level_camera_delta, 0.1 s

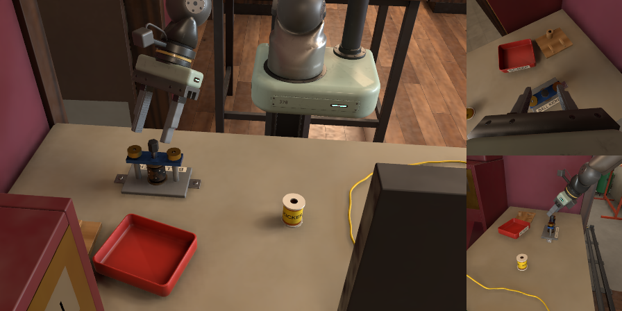R -138 481 660, -29 81 -50, -87 0 50, 52. Camera 601, 0 63 78, 100 -1 0

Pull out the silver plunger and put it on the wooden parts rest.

R500510500500506500480
